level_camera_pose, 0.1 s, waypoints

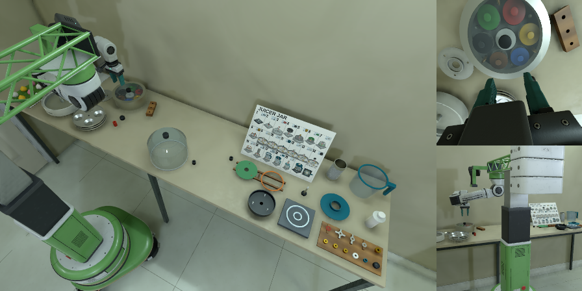R -566 967 1230, 0 100 1, 89 0 -45, 48. Base. Camera 1977, 3 79 62, 100 -4 0
R359742557500600501589500455048 B500500500

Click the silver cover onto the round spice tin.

R358741556500600500589500455048
